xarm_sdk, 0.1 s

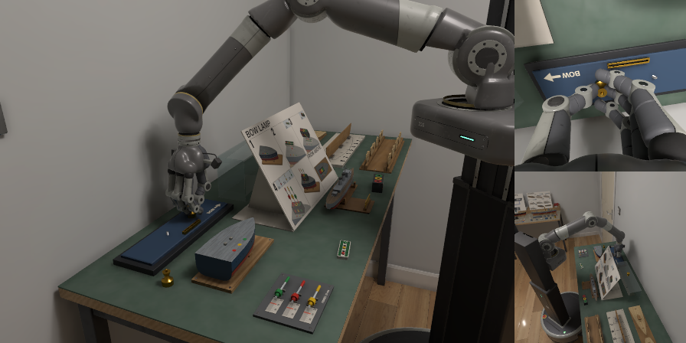R 637 -357 858, 6 4 -100, 83 55 7, 6, tips 0 -13 175, 30 0 174, 0 16 179, -30 0 174. Base. Camera 820 664 1334, -33 -88 -35, -93 36 -2
arm.set_servo_cartesian([636.6, -357.1, 857.9, 175.9, -0.3, 123.4])
arm.set_gripper_position(34)
arm.move_thumb(0.0, -13.4, 175.1)
arm.move_index(30.3, 0.2, 173.9)
arm.move_middle(0.0, 16.0, 178.9)
arm.move_ring(-30.3, 0.2, 173.9)
base.move(0.0, 0.0, 0.0)

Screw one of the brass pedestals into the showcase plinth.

arm.set_servo_cartesian([638.1, -355.9, 857.7, 176.1, 0.1, 96.9])
arm.set_gripper_position(0)
arm.move_thumb(0.0, 4.0, 167.0)
arm.move_index(30.3, -0.8, 173.9)
arm.move_middle(0.0, -2.1, 172.9)
arm.move_ring(-30.3, -0.8, 173.9)
base.move(-0.1, 0.0, 0.0)
